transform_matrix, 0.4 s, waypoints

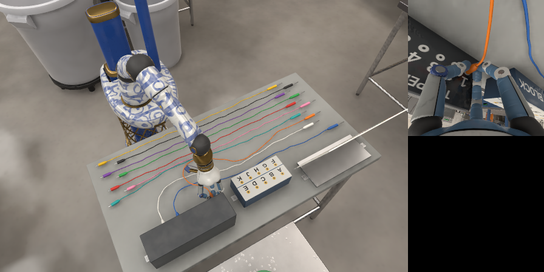R 689 79 936, 39 0 -92, -10 99 -4, 5, tips 0 -19 146, 8 2 146, -1 3 142. Base. Camera 1084 -131 2007, -51 24 -83, 47 88 -4
matrix: -0.916 -0.096 0.390 0.689 -0.106 0.994 -0.004 0.079 -0.388 -0.045 -0.921 0.936; gripper: 0.005; thumb: 0.000 -0.019 0.146; index: 0.008 0.002 0.146; middle: -0.001 0.003 0.142
base: 0.000 0.000 0.000

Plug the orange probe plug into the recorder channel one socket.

matrix: -0.903 -0.108 0.416 0.686 -0.117 0.993 0.002 0.076 -0.414 -0.047 -0.909 0.938; gripper: 0.009; thumb: 0.000 -0.021 0.146; index: 0.010 0.003 0.147; middle: -0.004 0.005 0.143
base: 0.000 0.000 0.001
